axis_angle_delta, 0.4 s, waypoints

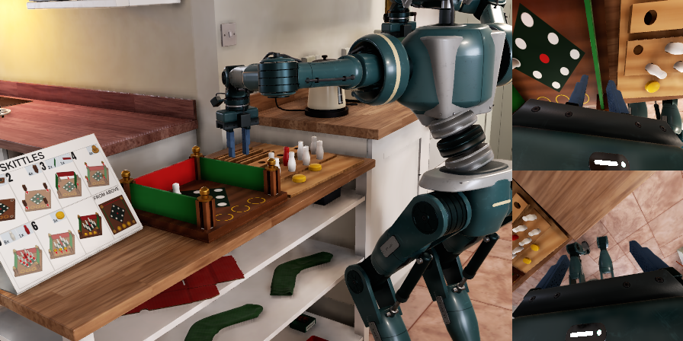R 389 -150 1049, 0 0 -100, 0 -100 0, 110. L 287 499 860, 0 1 -100, 9 -100 -1, 35. Base. Camera -1144 1167 1295, 85 -43 -30, -46 -89 -4

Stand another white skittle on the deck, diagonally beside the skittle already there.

right position: 0.0 0.0 0.0
left position: 4.1 -14.1 -1.4; rotation: -0.03 0.02 -1.00 12.6
